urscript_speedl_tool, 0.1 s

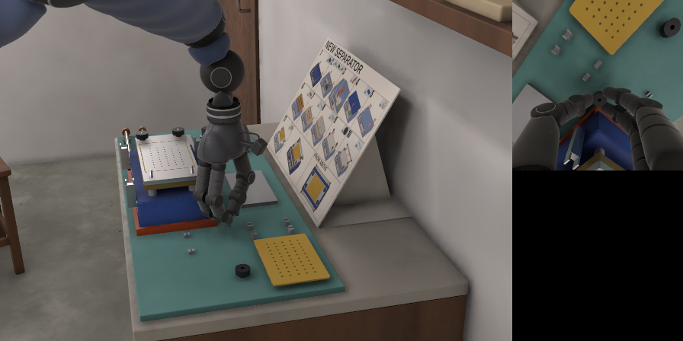R -65 596 1163, 0 100 0, -61 0 -79, 13, tips 0 -18 176, 15 18 178, -15 16 178. Base. Camera 650, -1 41 91, 100 2 0

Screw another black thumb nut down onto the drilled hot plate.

speedl(in_tool([-0.067, 0.028, -0.182, 0.01, 0.00, -1.10]), a=5)
rq_move(255)
set_thumb([0.000, 0.000, 0.000])
set_index([0.000, 0.000, 0.000])
set_middle([0.000, 0.000, 0.000])
set_base([0.000, 0.000, 0.00])
